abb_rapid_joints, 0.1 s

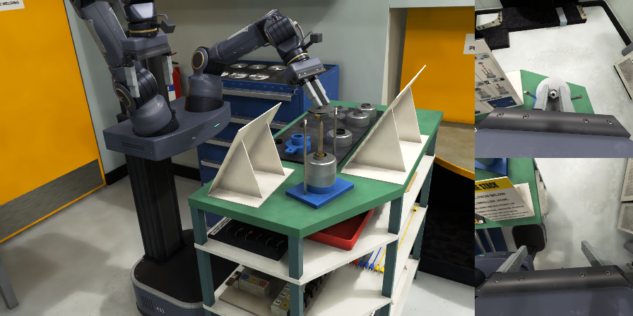R joints 11 -3 -5 90 -19 87 -16, 343 -402 1217, 0 0 -100, 0 -100 0, 110. L joints -12 68 55 56 -89 64 -135, 672 -119 1125, 60 -19 -78, -30 -96 0, 20. Torso joints 587. Base. Camera 1067 -1106 1453, -52 75 -42, 84 54 -7
T_ROB_R: MoveAbsJ [11.3,-3.2,-4.9,90.2,-19.5,87.2,-16.2], vmax, fine, tool0;
T_ROB_R: g_MoveTo 110.0;
T_ROB_L: MoveAbsJ [-11.8,67.7,54.8,56.2,-88.9,64.0,-134.5], vmax, fine, tool0;
T_ROB_L: g_MoveTo 20.1;
Set_torso [586.9];
Set_base [0.0,0.0,0.0];

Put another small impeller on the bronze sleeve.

T_ROB_L: MoveAbsJ [-11.6,67.9,54.7,56.5,-89.0,63.6,-134.6], vmax, fine, tool0;
T_ROB_L: g_MoveTo 0.0;
Set_base [0.1,-0.1,0.0];
